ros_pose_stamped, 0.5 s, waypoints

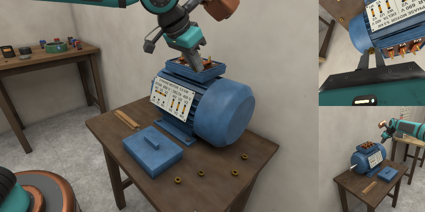R 750 -241 319, 54 0 -84, 0 100 -1, 18. Base. Camera 415 -633 489, 41 75 -52, 88 -48 -1
pose: {position: {x: 0.7505, y: -0.2412, z: 0.3190}, orientation: {x: -0.003, y: 0.959, z: -0.003, w: 0.282}}
gripper: {position: 0.0183}
base: {forward: 0.0000, left: 0.0000, turn_left: 0.000}

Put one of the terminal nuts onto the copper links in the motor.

pose: {position: {x: 0.8239, y: -0.1726, z: 0.3398}, orientation: {x: -0.048, y: 0.957, z: 0.015, w: 0.287}}
gripper: {position: 0.0000}
base: {forward: -0.0002, left: 0.0002, turn_left: 0.000}
